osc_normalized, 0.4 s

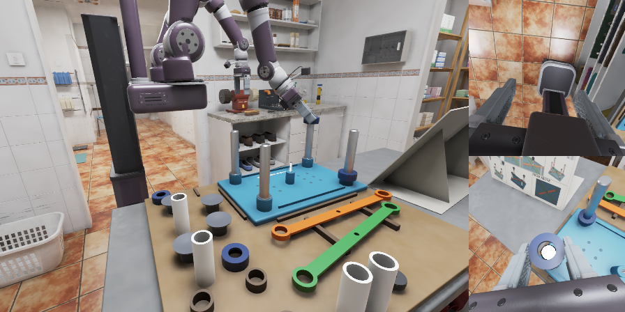R 463 -300 1065, 50 -47 -73, -69 -73 0, 50. L 439 180 1137, 0 0 -100, 0 -100 0, 94. Base. Camera -108 -884 1192, 40 86 -32, 90 -43 -2

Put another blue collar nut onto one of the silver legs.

[0.001, 0.001, -0.104, 0.000, 0.000, 0.000, 0.16, 0.001, 0.001, -0.001, 0.000, 0.000, 0.000, -1.00, 0.000, 0.000, 0.000]
